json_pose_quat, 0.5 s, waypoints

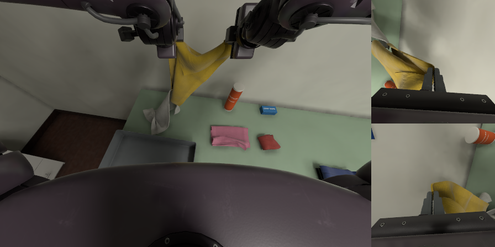R 550 -155 552, 82 0 -57, -57 0 -82, 3. L 551 48 552, 82 0 -57, 57 0 82, 3. Base. Head 0 62. Camera 118 -2 782, 47 0 -88, 0 -100 0
{"right": {"position": [0.550, -0.155, 0.552], "rotation": [0.329, -0.627, 0.625, -0.329], "gripper": 0.003}, "left": {"position": [0.551, 0.048, 0.552], "rotation": [0.328, 0.627, 0.628, 0.325], "gripper": 0.003}, "base": [0.000, 0.000, 0.000], "head": [0.001, 1.082]}

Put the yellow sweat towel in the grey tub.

{"right": {"position": [0.554, -0.153, 0.551], "rotation": [0.328, -0.627, 0.625, -0.329], "gripper": 0.000}, "left": {"position": [0.555, 0.051, 0.550], "gripper": 0.000}}
